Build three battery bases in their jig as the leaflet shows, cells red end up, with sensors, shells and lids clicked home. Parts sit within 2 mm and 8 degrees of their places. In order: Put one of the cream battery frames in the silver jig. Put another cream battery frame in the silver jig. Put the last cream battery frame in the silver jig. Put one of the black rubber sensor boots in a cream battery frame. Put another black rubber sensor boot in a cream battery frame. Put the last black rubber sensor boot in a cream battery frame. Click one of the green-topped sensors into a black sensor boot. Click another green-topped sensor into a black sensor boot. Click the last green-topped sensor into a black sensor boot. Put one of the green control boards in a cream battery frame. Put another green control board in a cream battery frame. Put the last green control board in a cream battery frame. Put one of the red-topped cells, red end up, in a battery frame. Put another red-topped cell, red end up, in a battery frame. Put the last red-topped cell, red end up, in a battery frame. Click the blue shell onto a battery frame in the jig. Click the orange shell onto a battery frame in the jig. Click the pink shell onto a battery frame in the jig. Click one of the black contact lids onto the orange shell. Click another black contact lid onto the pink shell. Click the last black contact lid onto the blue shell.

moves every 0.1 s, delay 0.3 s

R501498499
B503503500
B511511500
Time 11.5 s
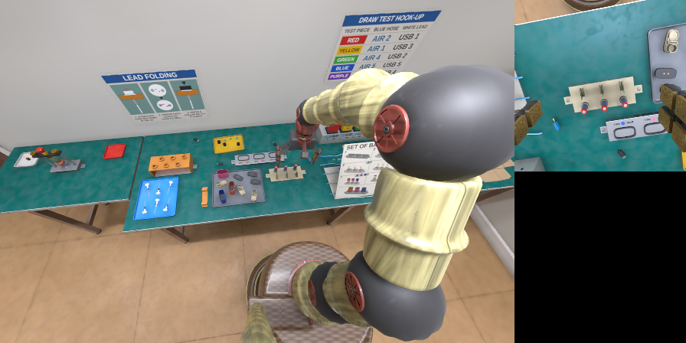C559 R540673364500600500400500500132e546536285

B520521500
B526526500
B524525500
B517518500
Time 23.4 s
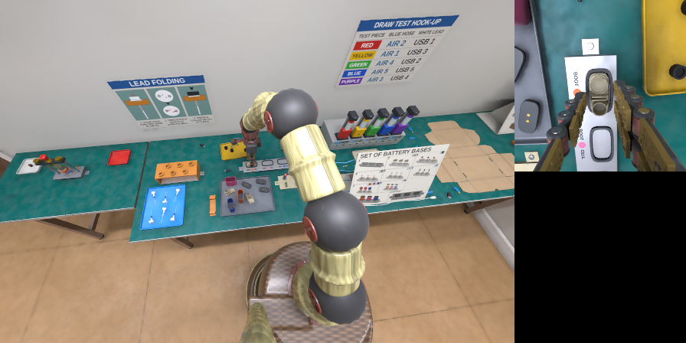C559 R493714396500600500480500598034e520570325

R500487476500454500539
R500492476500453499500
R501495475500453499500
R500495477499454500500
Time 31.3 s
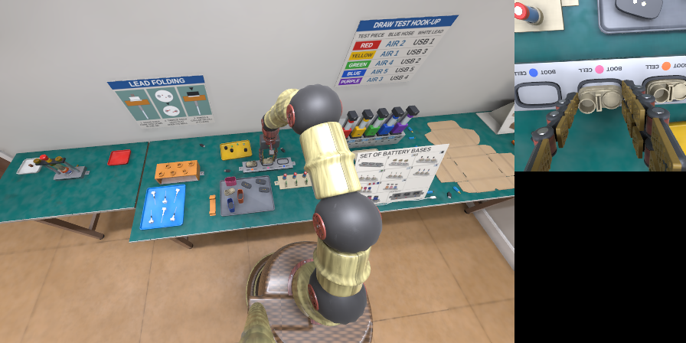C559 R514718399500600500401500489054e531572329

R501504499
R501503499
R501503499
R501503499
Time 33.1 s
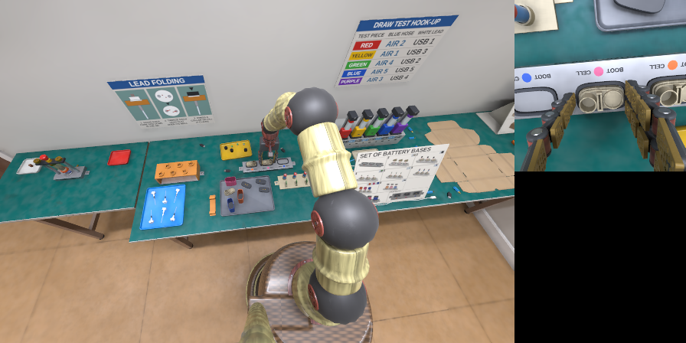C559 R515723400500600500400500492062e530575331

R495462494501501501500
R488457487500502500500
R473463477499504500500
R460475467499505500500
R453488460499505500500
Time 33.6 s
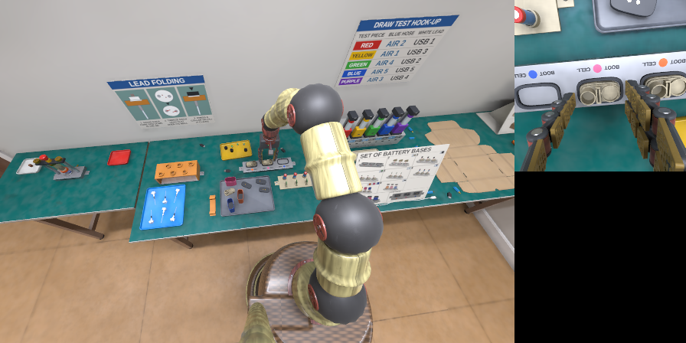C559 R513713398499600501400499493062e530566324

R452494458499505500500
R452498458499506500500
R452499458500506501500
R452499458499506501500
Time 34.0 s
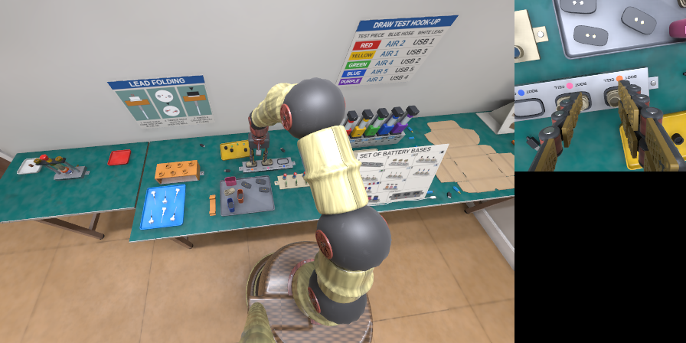C559 R497704385500600500400500499036e522559315

R454499459499505501500
R457498464499505501500
R463500467
R471504474499502501500
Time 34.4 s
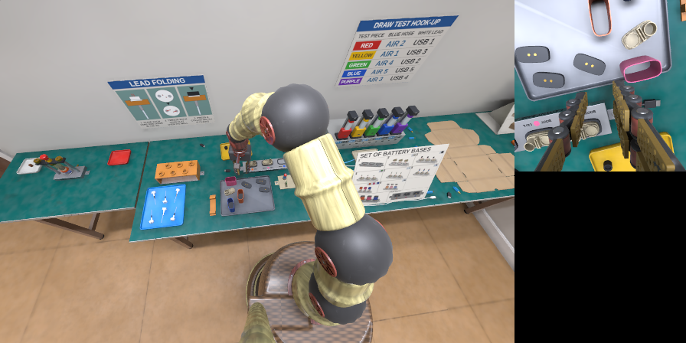C559 R478704369501600500400500508032e513557306

R480509481500502501500
R489512490
R497512495
hold
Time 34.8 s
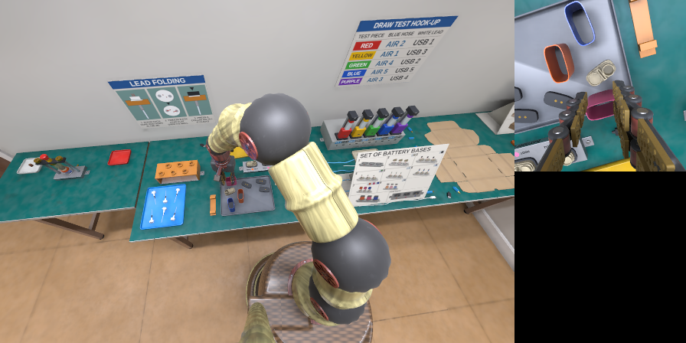C559 R464705357500600500401500512032e507557302

R502501499
hold
hold
R501501499
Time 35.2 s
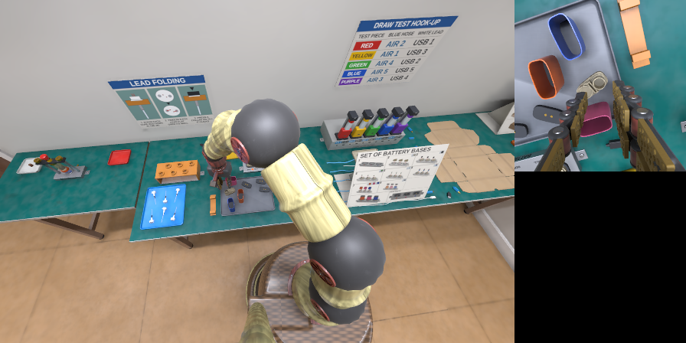C559 R462709355500600500401500513032e505559303

R502506500
R502515500
R502522500
R501522499500500500500
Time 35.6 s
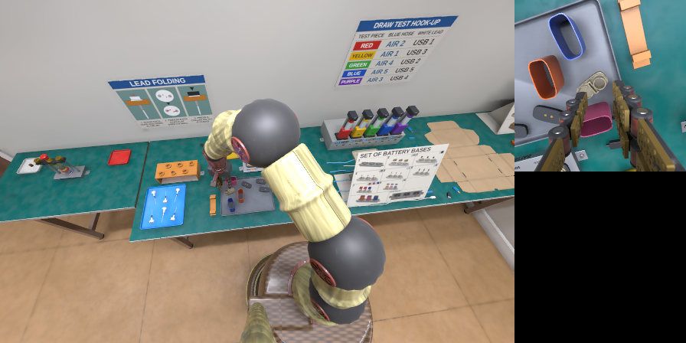C559 R462710355500600500401500513032e505560304

R501517499
R501510499
R502505498
R501501499
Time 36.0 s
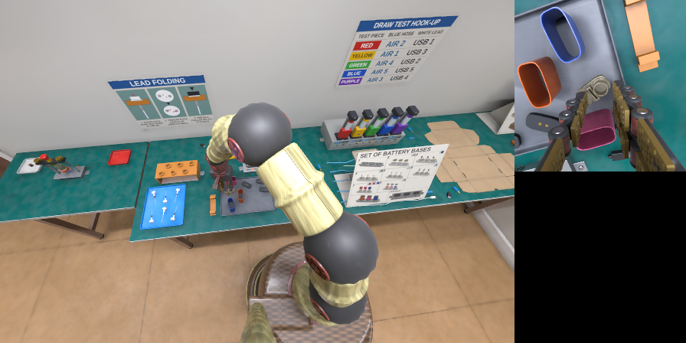C559 R462719355500600500401500513032e502565307

hold
hold
R501498499500500500480
hold
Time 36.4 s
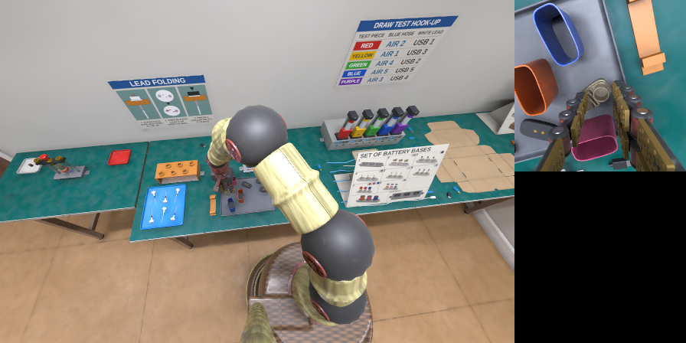C559 R462721356500600500401500513032e501567308

hold
hold
hold
hold
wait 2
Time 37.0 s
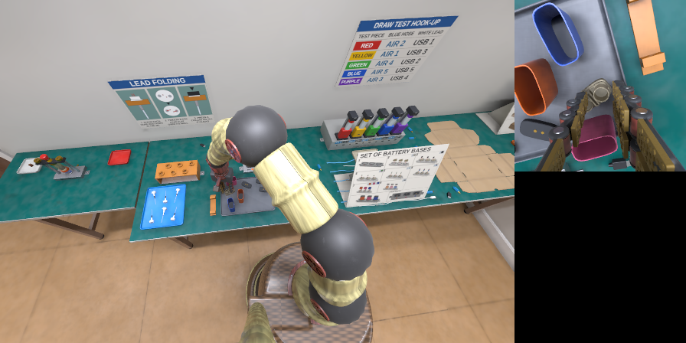C559 R462721355500600500401500513026e501566308

hold
R501498499500500500492
hold
hold
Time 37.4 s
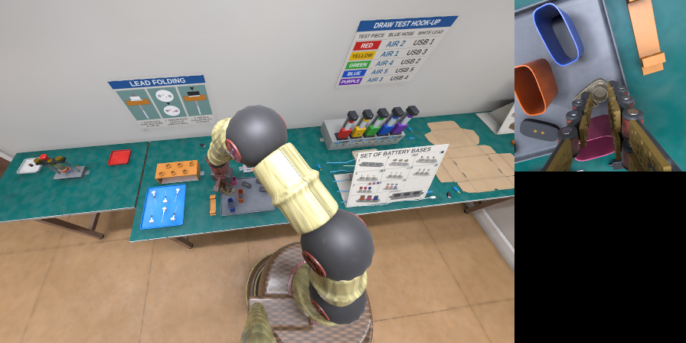C559 R462721355500600500401500513018e501566308

hold
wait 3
R501488499
R501475499
R501459500500499500500
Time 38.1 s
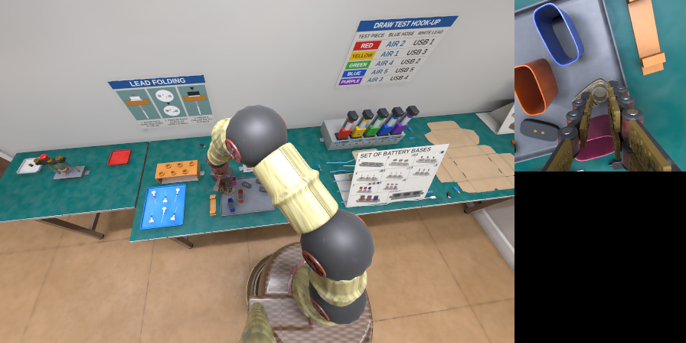C559 R462721355500600500401500513018e501566308

R505453501500496500500
R520459511500485500500
R538474521500472499500
R548488528499463499500
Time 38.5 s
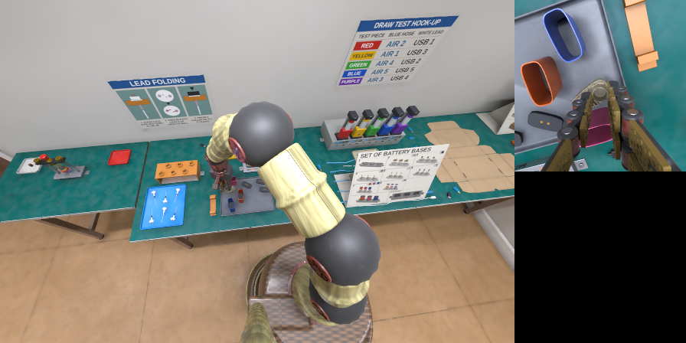C559 R463710355500600500401500512018e506558302

R549495529500459499500
R546498526501457499500
R543499523501456499500
R541498522501456499500
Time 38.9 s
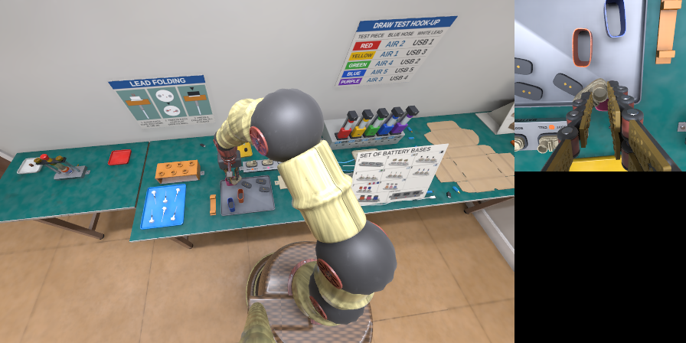C559 R477701365499600499404499471018e516555305

R540499522501456500500
R539498522501457500500
R538498521501457499500
R538498521501456499500
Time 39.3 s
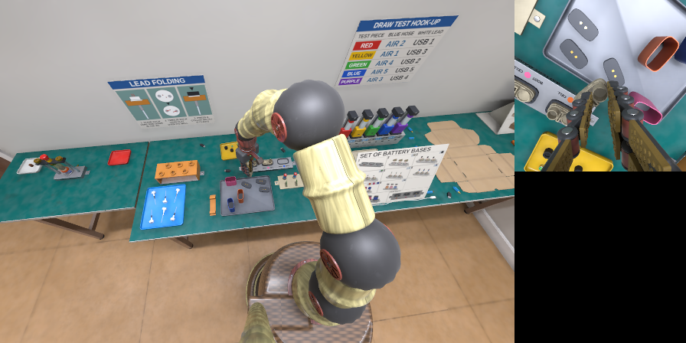C559 R496701376499600499445499416018e524555310

R539499521501456499500
R540499522501456499500
R541499522501456499500
R543499523501457500500
